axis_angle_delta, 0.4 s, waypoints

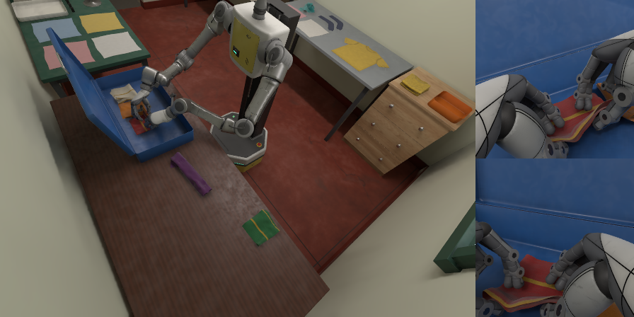R 732 -60 811, 8 53 -85, 100 -2 8, 27, tips 15 29 134, 25 72 136, 7 72 135, -11 43 71. L 715 5 810, 20 -40 -90, -98 2 -22, 19, tips 16 -33 134, 25 -68 135, 7 -68 135, -11 -44 71. Base. Camera 918 852 1776, -41 -36 -84, -79 59 14

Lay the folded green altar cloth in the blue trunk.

right position: -4.9 0.1 1.2; rotation: 0.00 1.00 0.02 7.4; gripper: 3.3; thumb: -0.1 -0.3 0.0; index: 0.0 0.3 0.0; middle: 0.0 0.3 0.0; ring: 0.0 0.0 0.0
left position: -4.9 0.1 1.1; rotation: 0.04 1.00 0.02 10.8; gripper: 3.4; thumb: -0.1 0.8 0.0; index: 0.0 -0.8 0.0; middle: 0.0 -0.8 0.0; ring: 0.0 0.0 0.0
base: 0.0 0.0 0.0
